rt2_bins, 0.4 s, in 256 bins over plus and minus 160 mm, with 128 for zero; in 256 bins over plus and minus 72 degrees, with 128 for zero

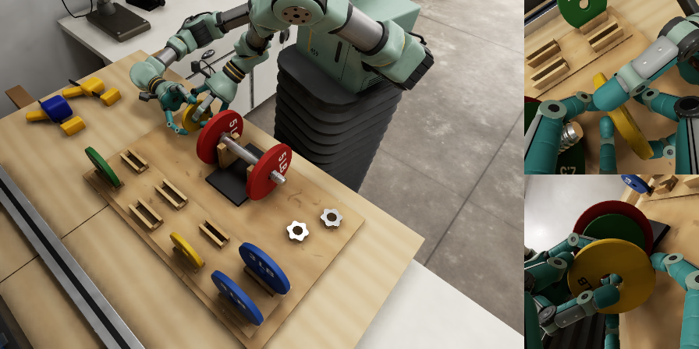R 503 -74 104, -24 97 -3, 0 -3 -100, 93, tips 0 -55 146, 47 28 146, -46 28 146. L 506 -58 107, 76 -4 -65, 7 -99 14, 34, tips 0 35 146, 14 -9 143, -16 -16 146. Base. Camera 720 585 738, -33 -49 -81, -83 55 1

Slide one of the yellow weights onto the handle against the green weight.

0 128 128 128 128 128 128 114 128 128 128 128 128 128 128 128 128 110 124 145 128 128 128 171 128 119 128 134 125 129 125 131 128 128 128 128
